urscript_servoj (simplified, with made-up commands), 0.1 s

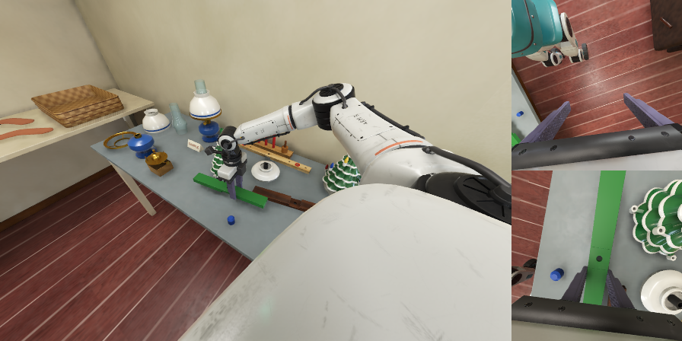R joints 89 49 -115 83 -88 65 14, 506 -332 54, 0 -1 -100, 33 -94 1, 44. L joints 4 131 16 128 134 -79 38, 300 299 360, 0 0 -100, 0 100 0, 128. Torso joints 389. Base. Head -46 43. Camera 128 -59 603, 51 -52 -68, -72 -70 0
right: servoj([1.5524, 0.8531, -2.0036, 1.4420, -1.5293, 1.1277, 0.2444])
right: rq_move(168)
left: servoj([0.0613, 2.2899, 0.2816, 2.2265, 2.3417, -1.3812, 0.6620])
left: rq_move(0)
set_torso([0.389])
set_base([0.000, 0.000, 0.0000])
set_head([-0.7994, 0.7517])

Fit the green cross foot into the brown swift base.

right: servoj([1.6172, 0.9882, -2.0565, 1.6628, -1.5840, 1.1266, 0.1833])
right: rq_move(188)
left: servoj([0.0615, 2.2893, 0.2809, 2.2269, 2.3407, -1.3806, 0.6621])
set_base([0.000, 0.000, -0.0001])
